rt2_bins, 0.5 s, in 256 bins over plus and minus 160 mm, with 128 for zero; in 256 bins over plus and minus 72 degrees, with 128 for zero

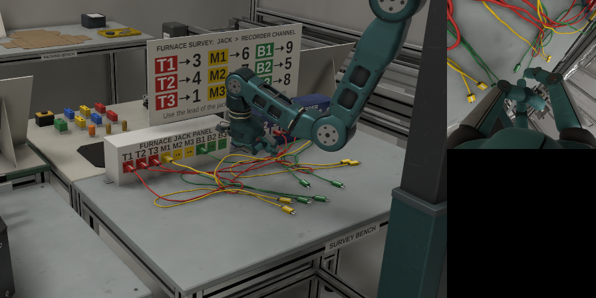R 404 60 101, -3 -68 -74, -13 -73 67, 22, tips 0 29 105, 12 7 153, -13 7 152. Base. Camera -744 1017 730, 76 -53 -39, -56 -82 3

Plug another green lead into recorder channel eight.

0 89 60 117 129 131 64 219 128 128 127 128 128 128 128 128 128 128 128 128
